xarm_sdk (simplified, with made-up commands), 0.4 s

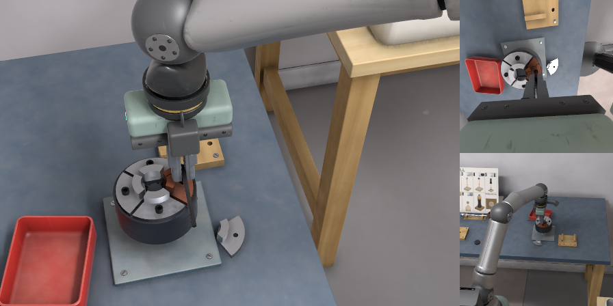R 567 -243 138, 0 -1 -100, -100 5 0, 4. Camera 638 255 768, -16 -62 -77, -97 24 1
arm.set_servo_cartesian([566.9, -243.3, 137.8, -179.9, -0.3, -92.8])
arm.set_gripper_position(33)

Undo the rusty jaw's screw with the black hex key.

arm.set_servo_cartesian([562.1, -244.2, 137.9, -180.3, -0.1, -50.9])
arm.set_gripper_position(3)
